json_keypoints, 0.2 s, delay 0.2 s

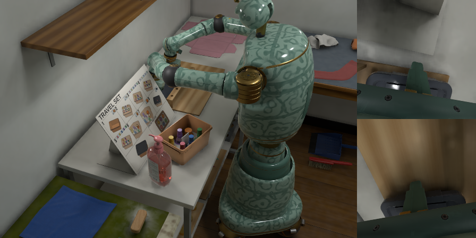R 603 -173 805, 11 0 -99, -99 1 -11, 0. L 605 71 812, 11 31 -94, 99 -1 11, 0. Base. Camera -84 1401 1898, 29 -72 -63, -93 -36 -2
{"right": {"points": [589.2, -173.4, 924.5, 612.8, -173.6, 806.4, 593.0, -173.3, 804.1]}, "left": {"points": [592.3, 34.1, 925.5, 615.4, 71.2, 813.2, 595.5, 71.3, 811.0]}, "base": [0.0, 0.0, 0.000]}

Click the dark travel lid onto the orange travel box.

{"right": {"points": [588.9, -169.3, 927.7, 612.8, -168.1, 809.7, 592.6, -167.9, 807.4]}, "left": {"points": [591.3, 29.1, 928.6, 614.3, 65.1, 816.0, 594.5, 65.4, 813.8]}, "base": [0.0, -0.2, -0.001]}
